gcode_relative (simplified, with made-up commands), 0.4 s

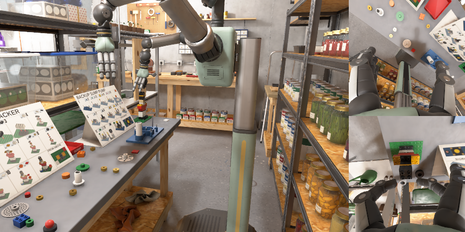R 595 -320 221, 13 -1 -99, 1 100 -1, 39, tips 0 -30 129, 23 93 137, 0 27 130, -23 92 137. L 465 387 397, 0 -1 -100, 54 -84 0, 126, tips 0 76 145, 23 -74 147, 0 -74 147, -23 -74 147. Base. Camera -95 1378 502, 25 -94 -25, -97 -26 1

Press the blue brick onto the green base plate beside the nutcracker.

T1 G91 G1 X-31.6 Y14.1 Z14.8 A0.1 B-1.9 C16.6 S41.3
T1 M100 (thumb) 0.0 -1.6 -0.4
T1 M100 (index) 0.0 5.7 -4.3
T1 M100 (middle) 0.0 2.0 0.3
T1 M100 (ring) 0.0 4.8 -3.4
